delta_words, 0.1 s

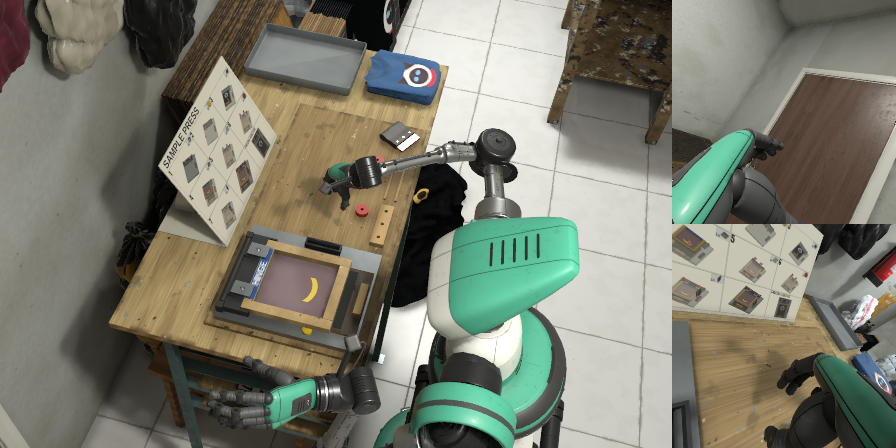R 58 1521 1296, -1 100 1, -46 -1 89, 46, tips 15 17 124, 24 78 126, 6 78 125, -10 40 65, -21 39 59. L -128 1183 608, -92 9 38, 38 44 82, 96, tips 15 12 123, 21 -106 124, 4 -106 125, -13 -107 122, -28 -104 102. Base. Camera 1640, 3 78 62, 100 -4 0

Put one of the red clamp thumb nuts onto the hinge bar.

R right 14 down 4 away 9 cw 9 close 1t500500500i500500500m500500500r500500500l500500500 L right 0 B500500500
